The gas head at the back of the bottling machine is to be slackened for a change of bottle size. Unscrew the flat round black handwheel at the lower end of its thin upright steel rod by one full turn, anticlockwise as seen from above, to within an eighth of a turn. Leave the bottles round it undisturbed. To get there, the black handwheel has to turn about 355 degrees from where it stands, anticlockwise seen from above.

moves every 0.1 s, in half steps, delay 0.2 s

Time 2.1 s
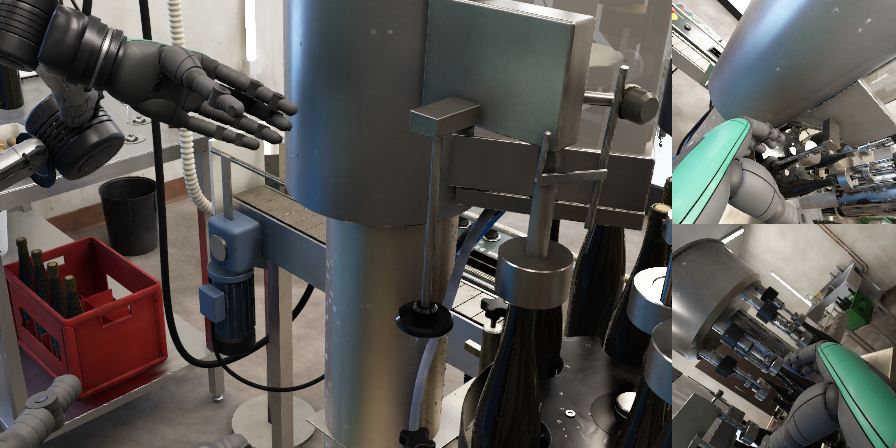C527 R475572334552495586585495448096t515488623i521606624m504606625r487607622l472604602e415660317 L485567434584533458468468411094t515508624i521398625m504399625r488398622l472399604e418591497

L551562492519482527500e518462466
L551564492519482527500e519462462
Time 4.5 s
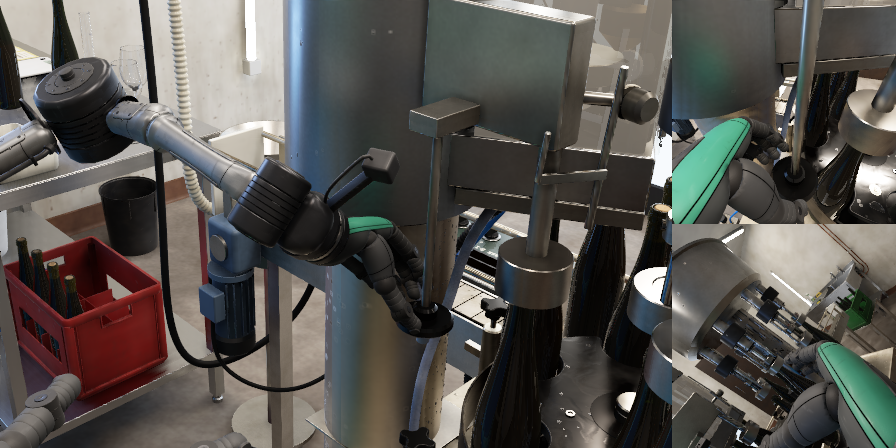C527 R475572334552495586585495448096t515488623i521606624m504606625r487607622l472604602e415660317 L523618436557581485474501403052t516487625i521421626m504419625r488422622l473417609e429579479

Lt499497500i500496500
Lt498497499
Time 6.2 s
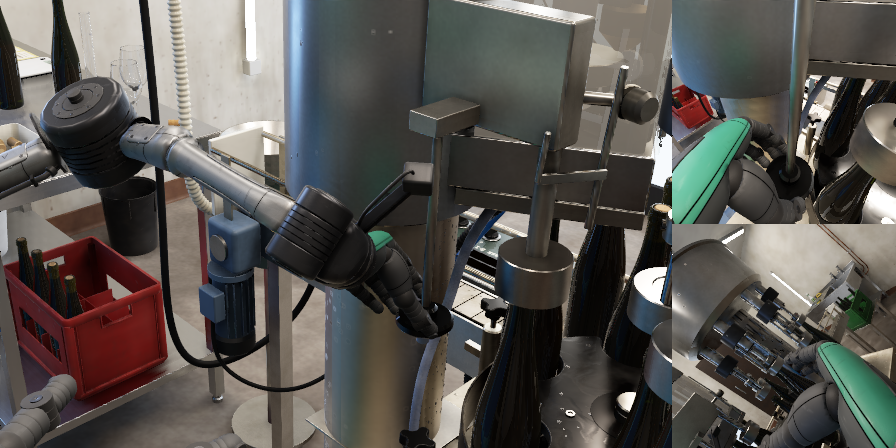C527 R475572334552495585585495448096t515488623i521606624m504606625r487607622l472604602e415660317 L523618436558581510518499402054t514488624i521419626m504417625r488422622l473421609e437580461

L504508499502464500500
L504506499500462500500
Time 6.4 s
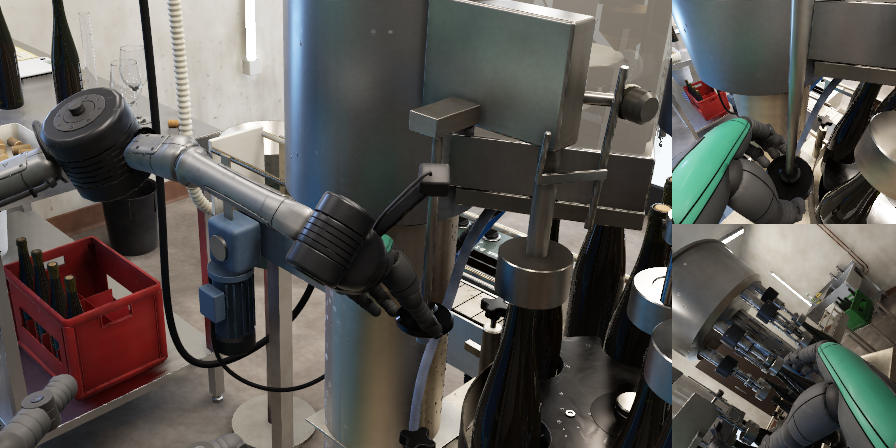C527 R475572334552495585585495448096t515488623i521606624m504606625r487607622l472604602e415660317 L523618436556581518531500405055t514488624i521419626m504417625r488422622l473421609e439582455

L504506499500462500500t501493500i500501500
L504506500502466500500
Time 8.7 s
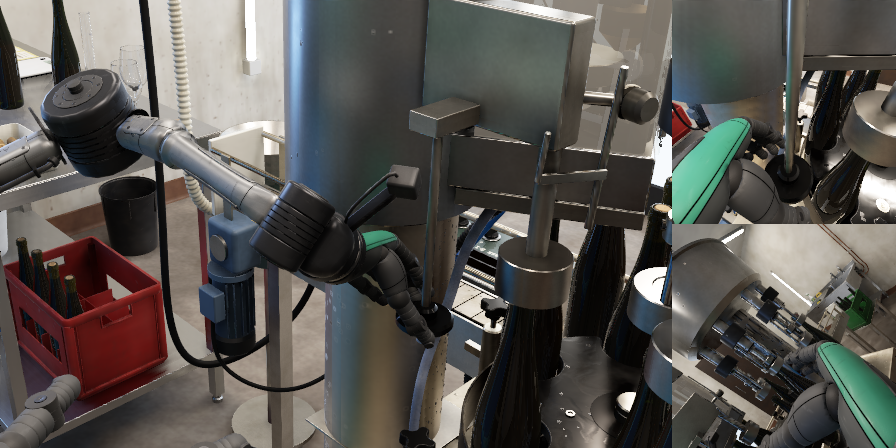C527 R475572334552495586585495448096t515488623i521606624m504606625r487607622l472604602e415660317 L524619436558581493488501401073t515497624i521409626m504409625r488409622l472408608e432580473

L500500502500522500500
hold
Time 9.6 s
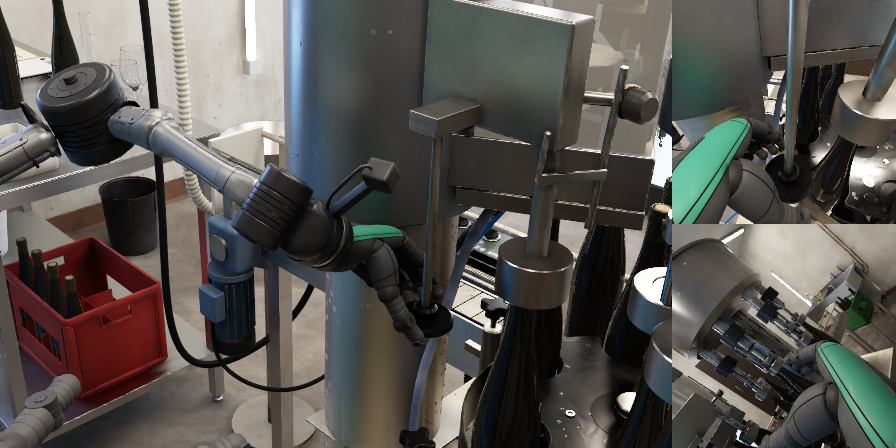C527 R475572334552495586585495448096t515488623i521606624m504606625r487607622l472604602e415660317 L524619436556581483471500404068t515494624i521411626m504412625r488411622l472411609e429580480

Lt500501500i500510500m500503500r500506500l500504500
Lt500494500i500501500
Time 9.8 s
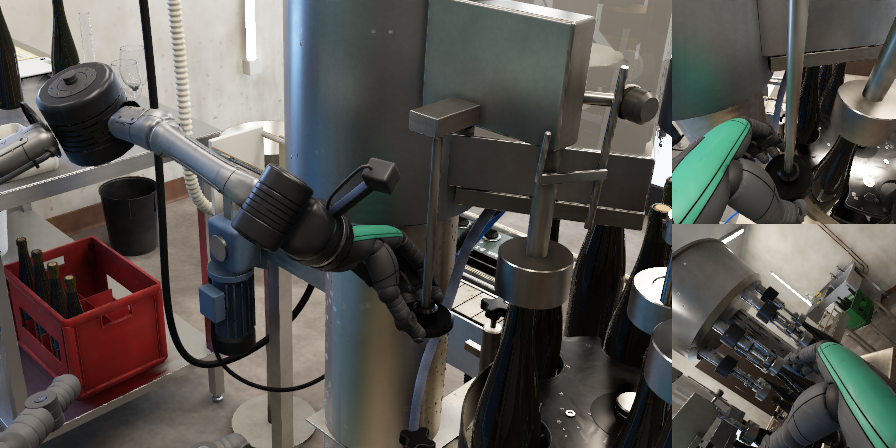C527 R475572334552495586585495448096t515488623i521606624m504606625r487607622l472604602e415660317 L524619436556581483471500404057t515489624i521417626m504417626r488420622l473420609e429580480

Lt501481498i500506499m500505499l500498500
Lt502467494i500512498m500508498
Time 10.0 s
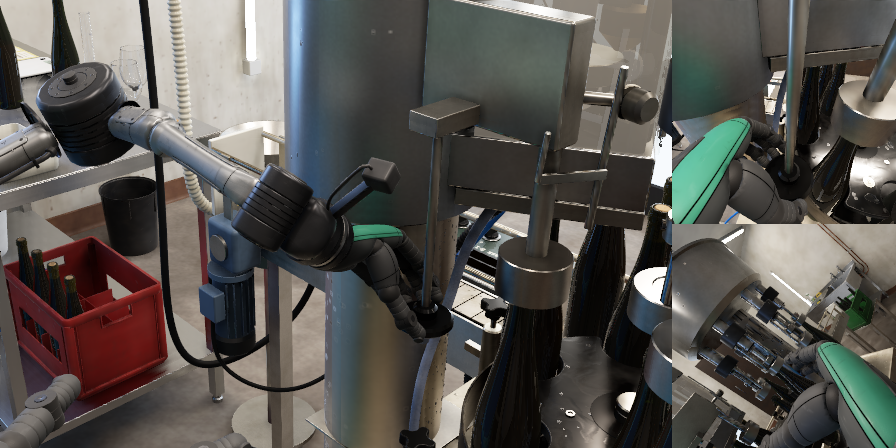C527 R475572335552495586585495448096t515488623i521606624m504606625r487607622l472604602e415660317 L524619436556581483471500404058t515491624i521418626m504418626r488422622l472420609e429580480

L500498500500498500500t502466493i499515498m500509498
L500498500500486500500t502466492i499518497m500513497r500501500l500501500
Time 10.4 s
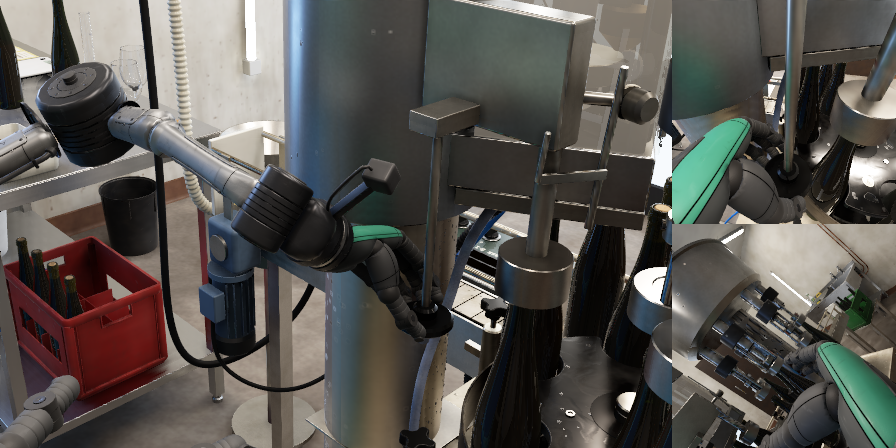C527 R475572334552495586585495448096t515488623i521606624m504606625r487607622l472604602e415660317 L524619436557581485474500403054t514486624i522418625m504416626r488422622l472419609e430580478

L500502500498464500500t505467492i498511499r500505499
L500502500498464502500
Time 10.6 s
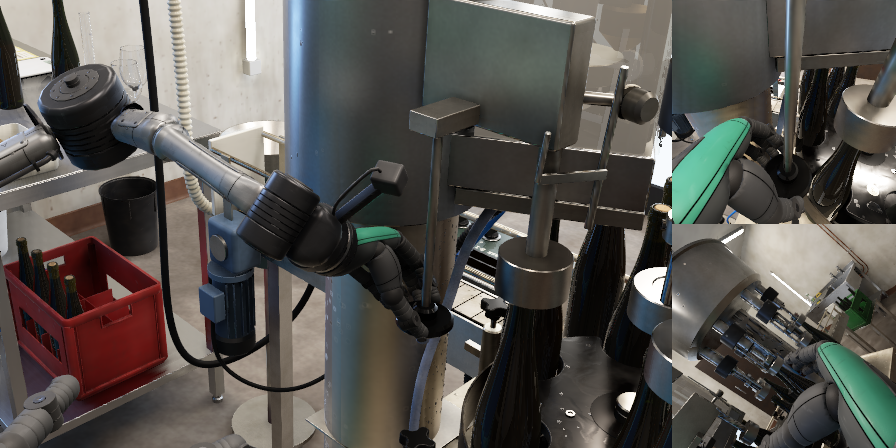C527 R475572334552495585585495448096t515488623i521606624m504606625r487607622l472604602e415660317 L524618436559581493487501401052t514486624i522422625m503416626r487422622l472422609e432580474

L500502500498464502500
L500502500498464502500t505468493i498510499
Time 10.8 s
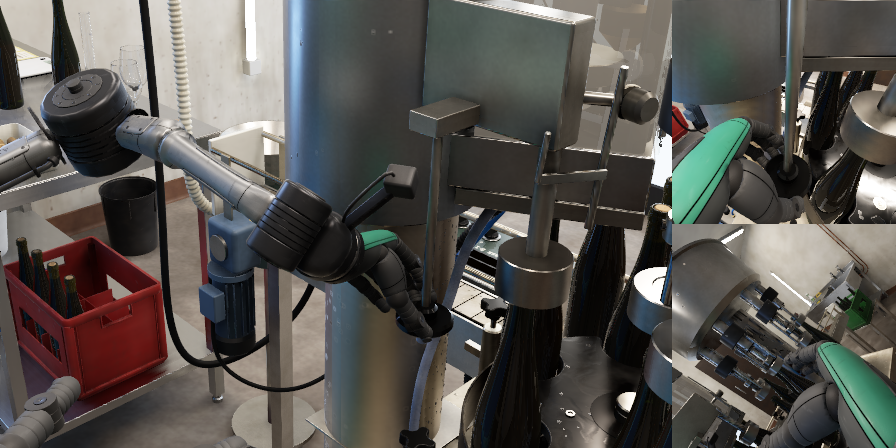C527 R475572334552495586585495448096t515488623i521606624m504606625r487607622l472604602e415660317 L524618435559581500500501400052t514486624i522423625m504416626r487423621l472422609e434580469

L500504502498464502500
L500504502498464500500t505469493i498509499
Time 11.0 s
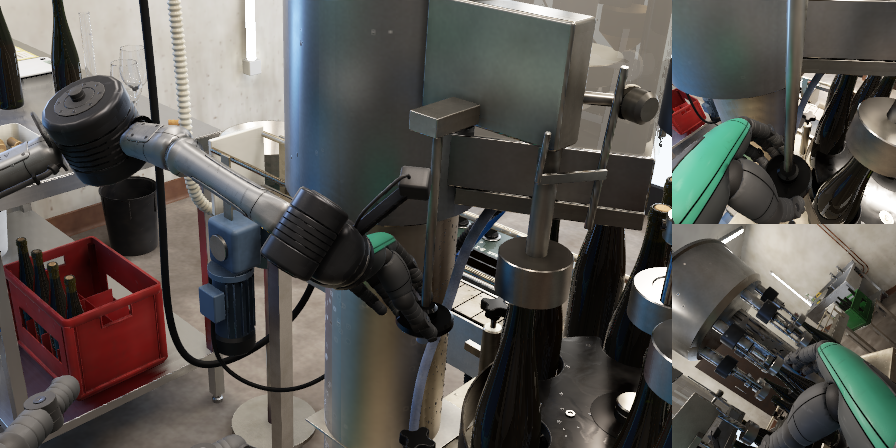C527 R475572334552495586585495448096t515488623i521606624m504606625r487607622l472604602e415660317 L524618435559581508513501401052t514486624i522423625m504416626r487424621l472422609e436580463

L500504502498464500500t505470493i498508499m500514497
L502504502498464502500t505471494
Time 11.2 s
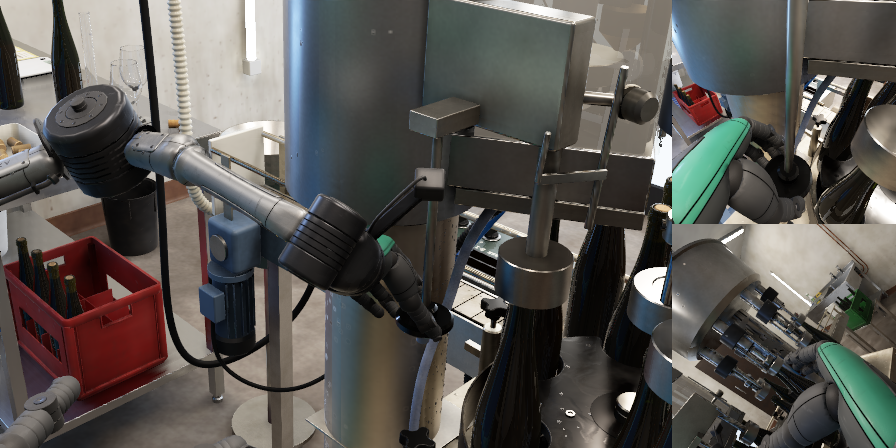C527 R475572334552495586585495448096t515488623i521606624m504606625r487607622l472604602e415660317 L524618435557580516525501403052t515487625i522423625m504417626r487424621l472422609e438581457

L502504502498464502500t504472494i498507499
L502504502498464500500m501513497
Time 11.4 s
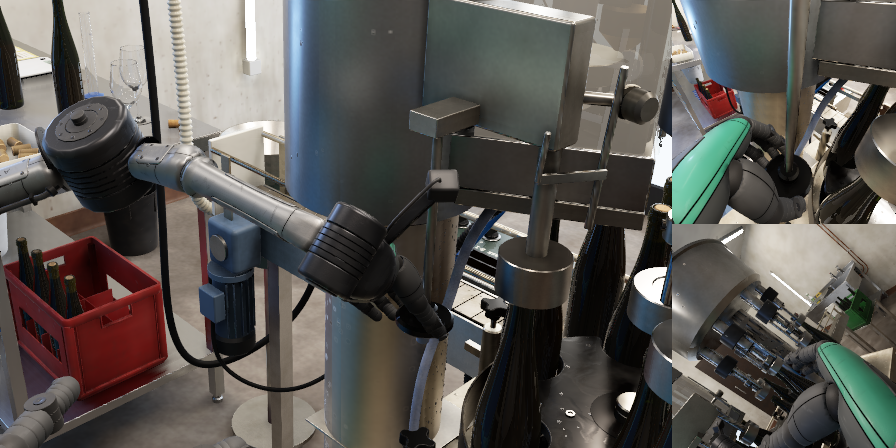C527 R475572334552495585585495448096t515488623i521606624m504606625r487607622l472604602e415660317 L524618435555581523538501407052t515487625i522423625m503417626r487424621l472422609e440583450

L500504502498466500500
L500504504498478500500t504472494
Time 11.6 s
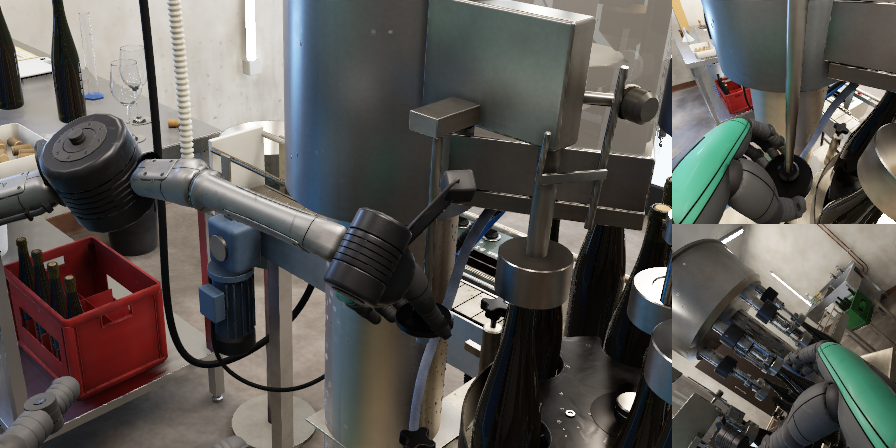C527 R475572334552495585585495448096t515488623i521606624m504606625r487607622l472604602e415660317 L524618435551581530549501413052t515487625i522423625m503417626r487425621l472422609e441586442

hold
hold
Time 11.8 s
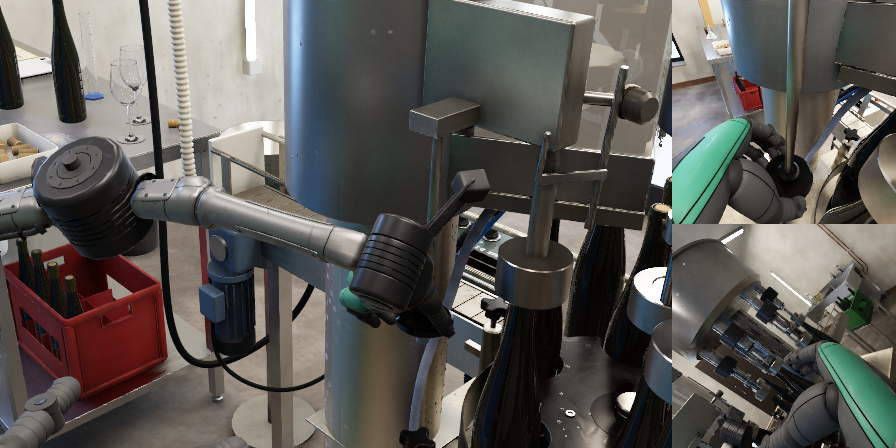C527 R476573334552495585585495448096t515488623i521606624m504606625r487607622l472604602e415660317 L524618435548580535557502418052t516487625i522423625m504417626r487425621l472422609e441588435

L497502506496500500500
hold
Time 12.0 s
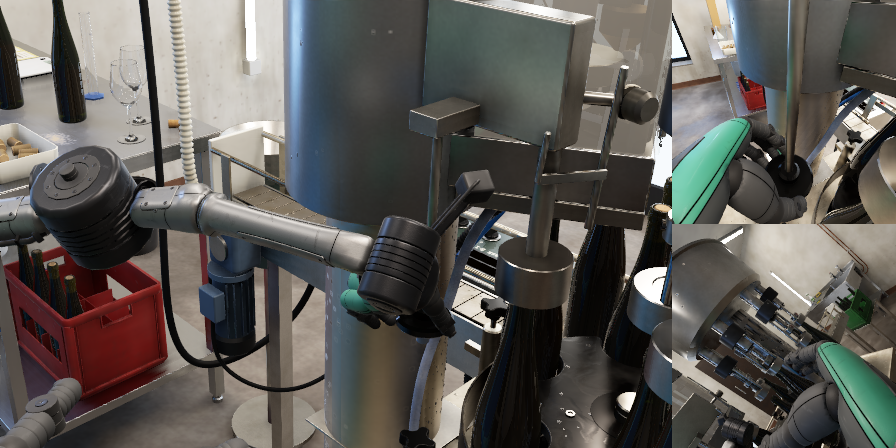C527 R475573334552495586585495448096t515488623i521606624m504606625r487607622l472604602e415660317 L524618435548580535557502418052t516487625i522423625m504417626r487425621l472422609e441589435

hold
L499502506496502500500t501478496i498505500m501509498r501500500
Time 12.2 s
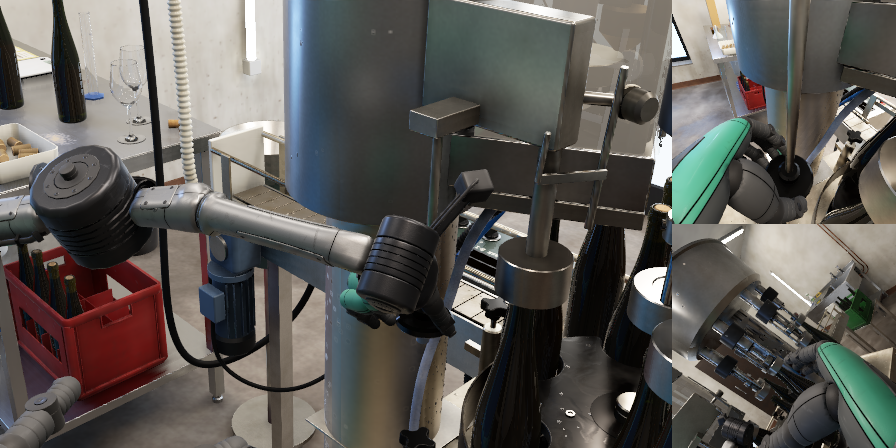C527 R475573334552495586585495448096t515488623i521606624m504606625r487607622l472604602e415660317 L524618435548581535557502418052t516487625i522423625m504418626r487425621l472422609e441588435

Lt500492499i499502500m500503499r501500500
L499502506496506500500t500501500i500499500m500499500r500499500l500499500
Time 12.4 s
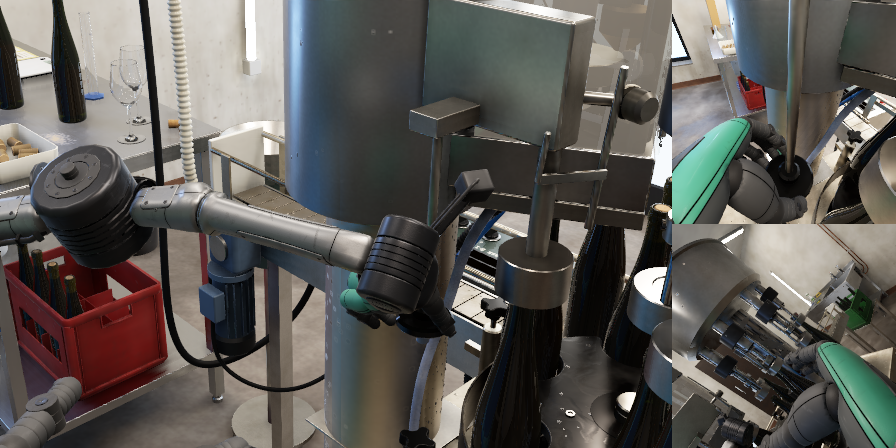C527 R475573334552495586585495448096t515488623i521606624m504606625r487607622l472604602e415660317 L524618435548581535557501418052t516487625i522423625m504418626r487425621l472422609e441588436

L499504506498510500500t500501500i500498500m500498500r499499500l500498500
L499504506498522500500t500501500i500497500m500497500r499498500l500497500
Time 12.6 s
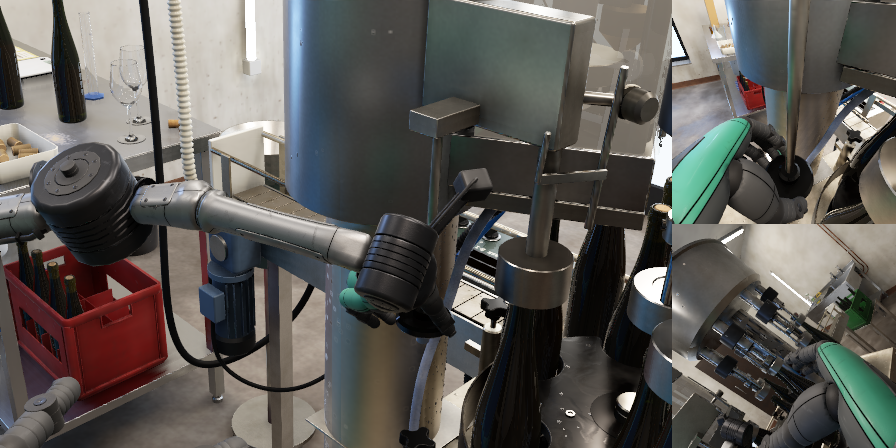C527 R475572334552495586585495448096t515488623i521606624m504606625r487607622l472604602e415660317 L524618435549581534556501417054t517489625i522424625m504417626r488425621l472422609e441588437

L501502506498534500500t500501500i500495500m500497500r500497500l500497500
L499502506498540500500t499505500i500491501m500495500r500492500l500493500
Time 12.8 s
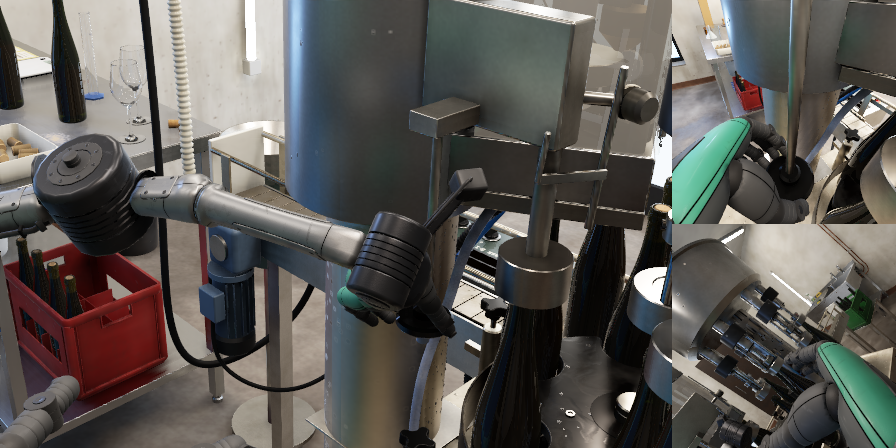C527 R475572334552495586585495448096t515488623i521606624m504606625r487607622l472604602e415660317 L523618435551581531550501414056t517491625i522424624m504416626r487424621l472420609e441586442

L499504506498540500500t498510500i499485501m500490500r500486500l501491500
L500500504498540500500t498508499i499485500m500493499
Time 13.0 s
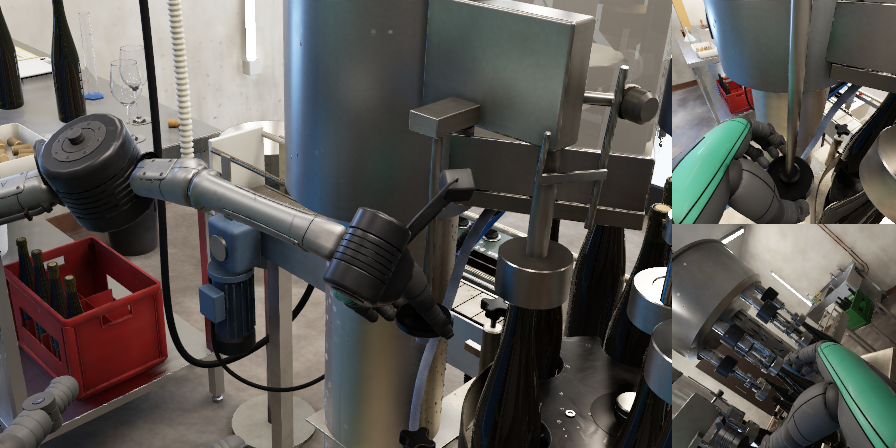C527 R475572334552495586585495448096t515488623i521606624m504606625r487607622l472604602e415660317 L524619436555581523538501407061t517492625i522419625m504414626r487421621l472418609e439583451

L500498502498540500500t499503500i499493500m500498500
L498498502500540500500t499499500i499500500l500496499
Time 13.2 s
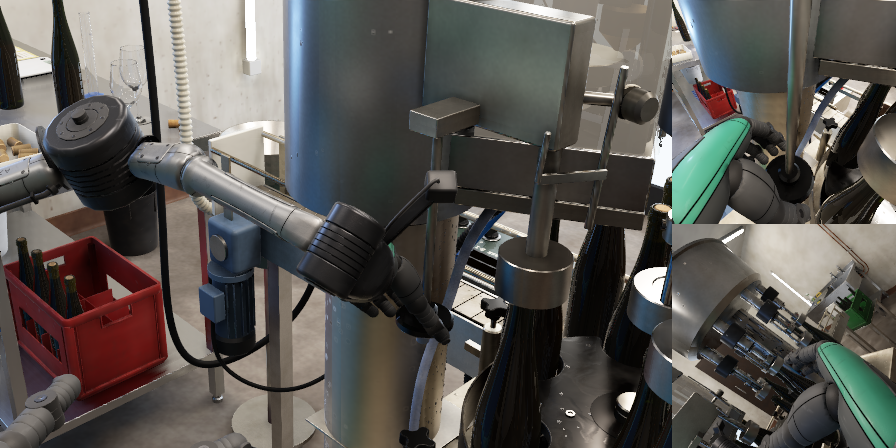C527 R475572335552495586585495448096t515488623i521606624m504606625r487607622l472604602e415660317 L524619436557581514524501403076t516499625i522409625m504407626r487411621l473411609e438581458

L498498504500538502500
L499498506500538502500t500498500i500502500e473488555
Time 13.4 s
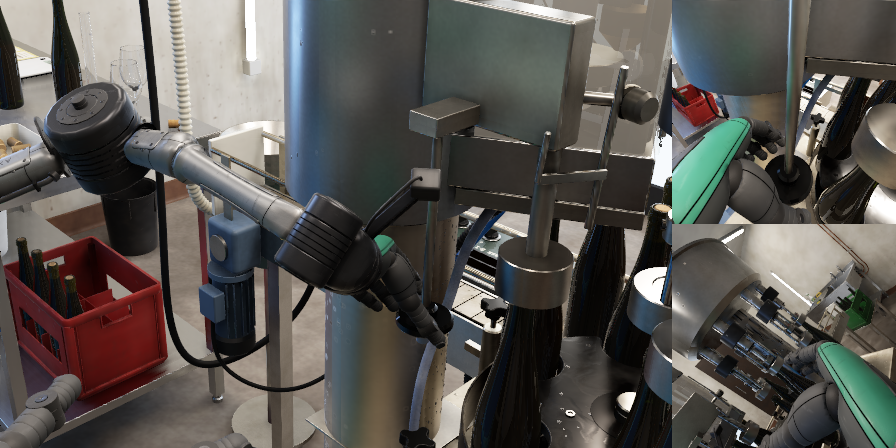C527 R475572334552495586585495448096t515488623i521606624m504606625r487607622l472604602e415660317 L524619436559581504506501400075t515499624i521408625m504409626r487409621l473409609e436580465

L501500504500538500500t500499500
L501500504500538500500
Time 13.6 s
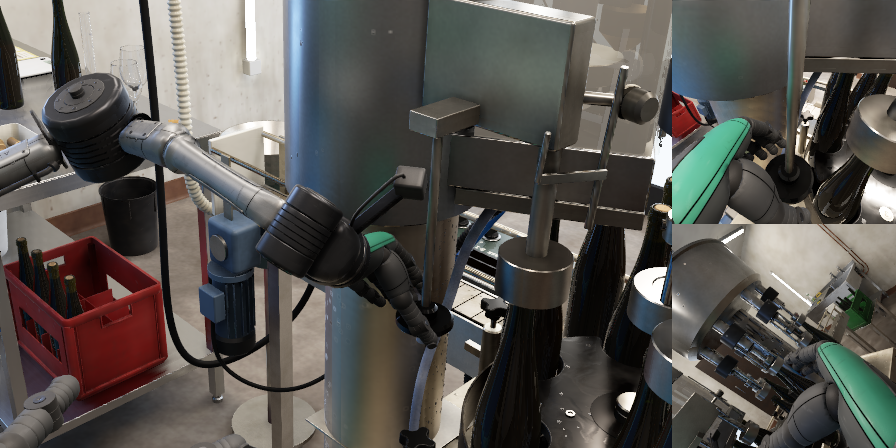C527 R475572334552495586585495448096t515488623i521606624m504606625r487607622l472604602e415660317 L524619436558581497495500400074t515498625i521409625m504409626r487409621l473408608e433579470

L500498504500536500500
L500498502500524500500
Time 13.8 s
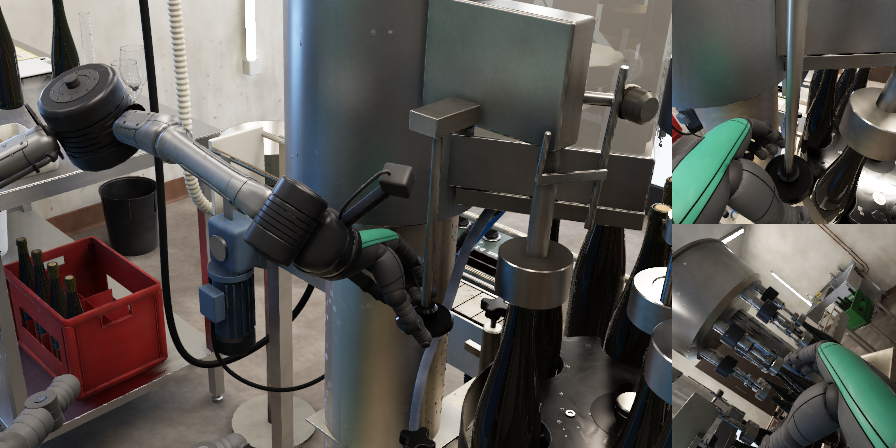C527 R475572334552495586585495448096t515488623i521606624m504606625r487607622l472604602e415660317 L524619436558581489481501402073t515497625i521409625m504409626r487409621l473408608e431579476

L500498500
hold
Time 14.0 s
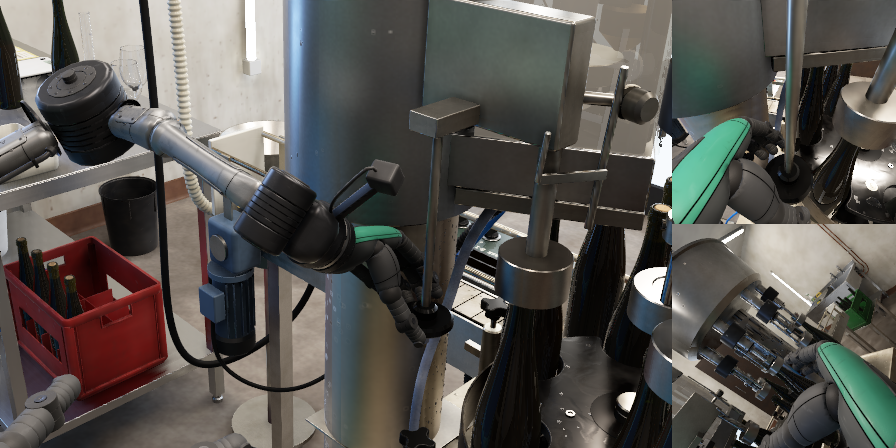C527 R475572335552495586585495448096t515488623i521606624m504606625r487607622l472604602e415660317 L524619436556581484471501404073t515497625i521409625m504409626r487409621l473408608e429579479

hold
Lt500498500i500503500m500503500r501504501l499503501
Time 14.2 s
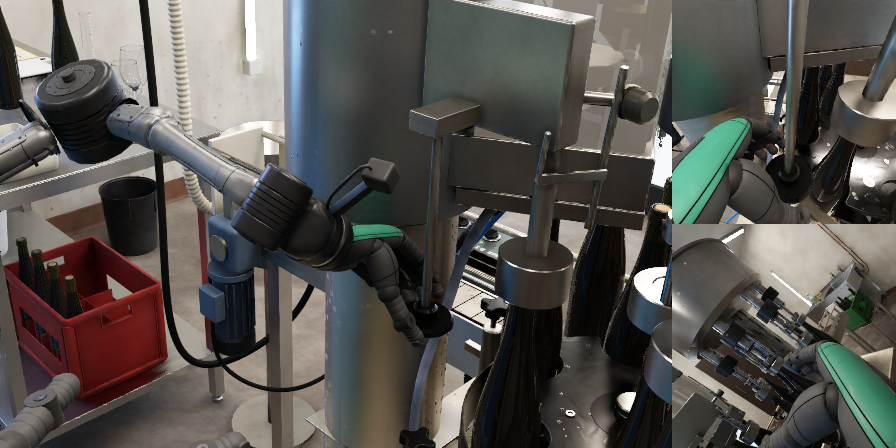C527 R475572334552495586585495448096t515488623i521606624m504606625r487607622l472604602e415660317 L524619436556581483471501404073t515497625i521409625m504409626r487409621l473408608e429579480

Lt500492500i500509500m500508500r501509501l499509501
Lt500489500i500512500m500512500r500513500l500512501
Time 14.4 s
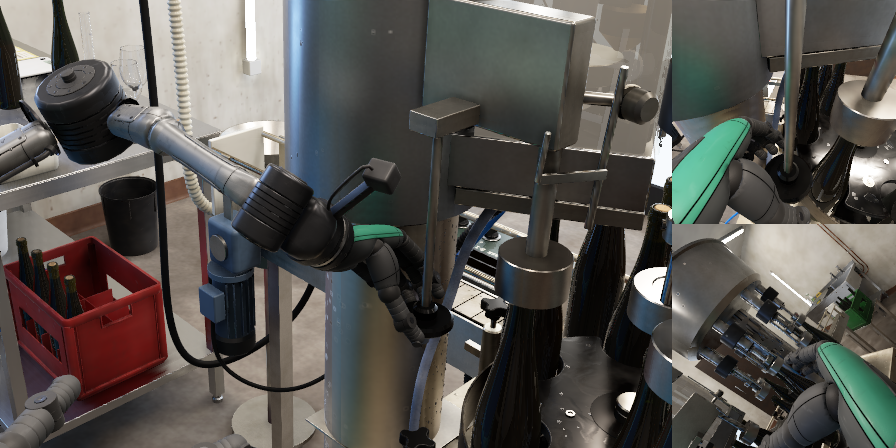C527 R475572334552495586585495448096t515488623i521606624m504606625r487607622l472604602e415660317 L524619436556581483471501404073t515497625i521410625m504409626r487410621l473409609e429579479

Lt500489500i500512500m500512500r500512500
Lt500490500i500501500m500506500r500505500l500502499
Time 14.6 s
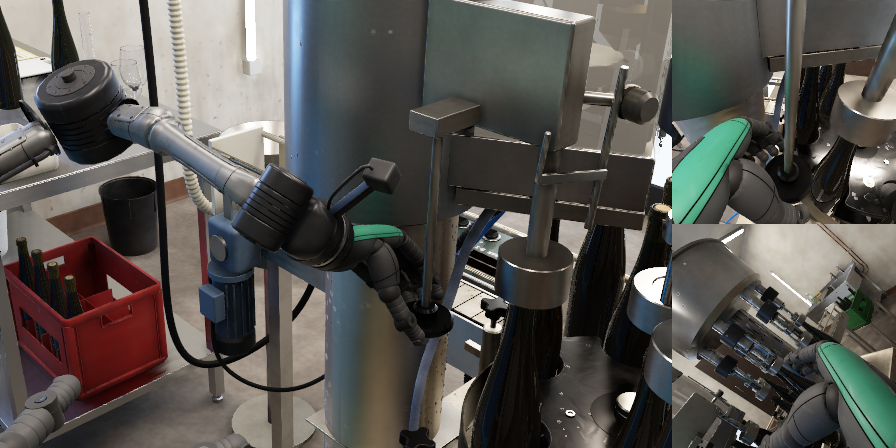C527 R475572334552495586585495448096t515488623i521606624m504606625r487607622l472604602e415660317 L524619436556581483471501404060t515491625i521417625m504416626r488417622l473417610e429579479

Lt500490500i500505500m500502499l500500499
Lt501477497i499511499m501505498
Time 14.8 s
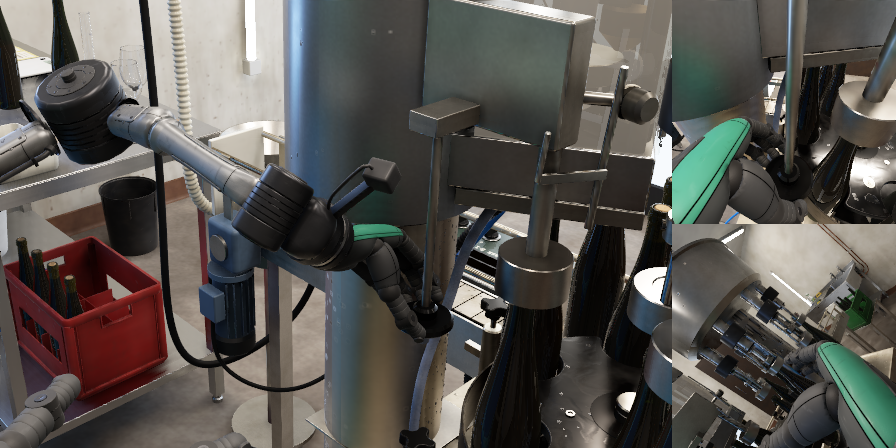C527 R475572335552495586585495448096t515488623i521606624m504606625r487607622l472604602e415660317 L524619436556581483471501404057t515490625i521419625m504418626r488423622l473421610e429579480

Lt502467493i499518497m501509497
L500500500498498500500
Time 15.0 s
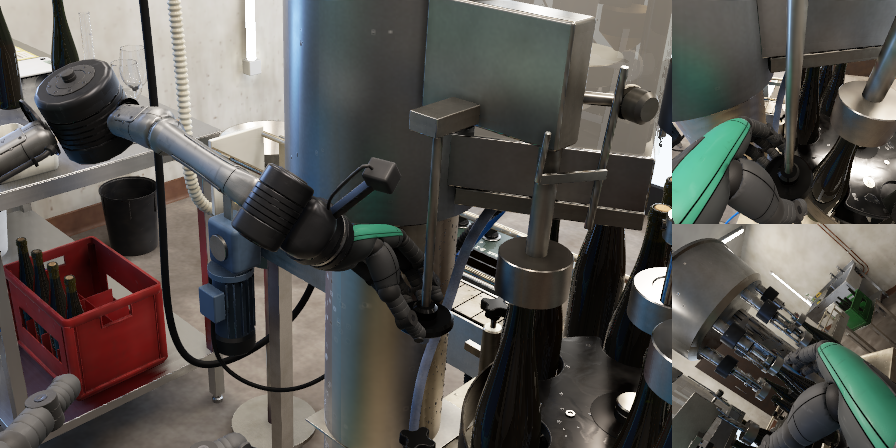C527 R475572334552495586585495448096t515488623i521606624m504606625r487607622l472604602e415660317 L524619436556581483471501404056t515489625i521418626m504417626r488423622l473420609e429579479

L500500500498486500500t503467492i499520496m500514497r500503500l500503500
L500502500500472500500t503467492i499516498m501517497r500506499l500504500
